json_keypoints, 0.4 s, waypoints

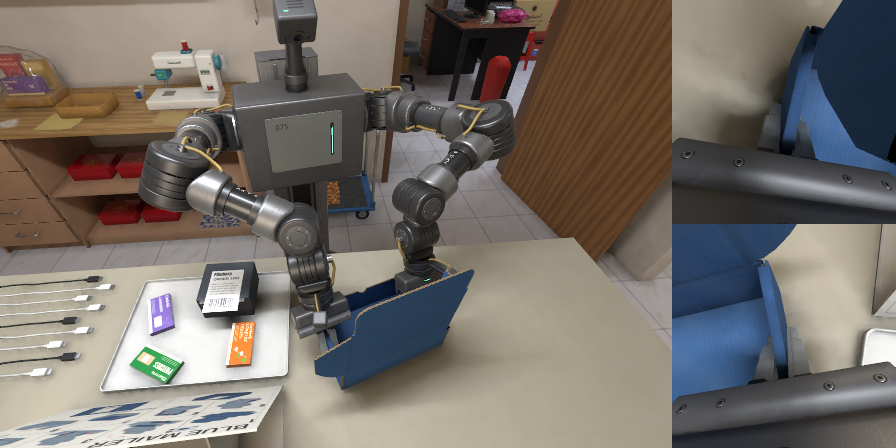R 655 -73 875, 48 7 -87, 14 -99 0, 9. L 622 165 864, 43 6 -90, 14 -99 0, 9. Base. Camera 969 -145 1544, -71 19 -68, 27 96 -1
{"right": {"points": [596.5, -81.3, 979.4, 652.7, -58.7, 874.8, 656.7, -87.5, 874.8]}, "left": {"points": [570.1, 157.8, 971.8, 623.7, 150.2, 863.6, 619.6, 179.4, 863.6]}, "base": [0.0, 0.0, 0.000]}

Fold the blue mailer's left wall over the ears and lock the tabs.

{"right": {"points": [600.0, -81.6, 976.7, 655.6, -59.9, 871.7, 659.3, -86.2, 871.6]}, "left": {"points": [565.8, 158.2, 949.7, 626.8, 144.5, 845.0, 620.8, 187.6, 844.9]}}
